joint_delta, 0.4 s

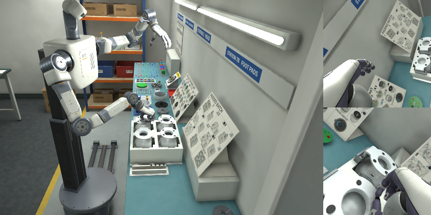R joints 26 15 -50 104 14 -73 26, 500 20 161, 3 2 -100, 87 49 3, 1, tips 17 34 106, 18 56 109, 7 44 70, -10 40 63, -22 40 56. L joints 80 72 -38 111 92 -95 15, 470 343 572, 0 0 -100, -93 38 0, 96, tips 15 21 118, 21 -114 119, 4 -115 121, -13 -115 117, -28 -113 96. Torso joints 862. Base. Camera 858 -1173 929, -20 86 -47, 97 24 4

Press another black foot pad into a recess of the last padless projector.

R500500500500500500500504t500498500i499505500m500500502r500500502l500500502 Lt500500500i500499499m500499499r500501500l500500500 B500500500
